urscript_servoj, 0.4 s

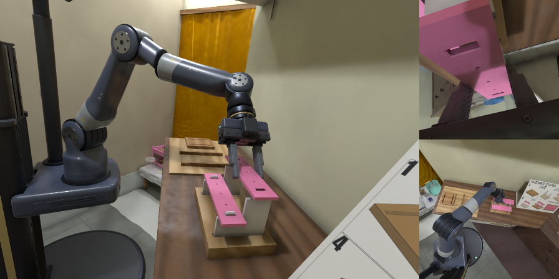R joints 45 38 61 -40 65 73, 389 -517 124, -19 -64 -75, 96 -28 -1, 44. Torso joints 362. Base. Camera 119 -808 301, 47 83 -28, 88 -46 13
servoj([0.7895, 0.6614, 1.0636, -0.7029, 1.1300, 1.2814])
rq_move(153)
set_torso([0.362])
set_base([0.000, 0.000, 0.0000])

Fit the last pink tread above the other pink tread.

servoj([0.7887, 0.6731, 1.0930, -0.7162, 1.0993, 1.3120])
rq_move(176)
